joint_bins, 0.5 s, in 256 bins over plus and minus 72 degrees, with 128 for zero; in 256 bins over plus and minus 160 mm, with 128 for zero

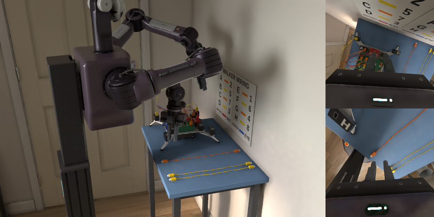R joints 104 5 -113 109 -71 16 147, 329 -9 117, -14 -14 -98, 70 -72 1, 19. L joints 127 30 -127 94 -64 16 -23, 583 180 266, 27 2 -96, 10 -99 0, 19. Torso joints 749. Base. Camera -170 -1166 789, 34 86 -38, 93 -37 -2

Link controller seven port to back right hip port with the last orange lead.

121 116 118 102 125 156 136 51 128 128 128 128 128 128 128 44 126 128 128 128
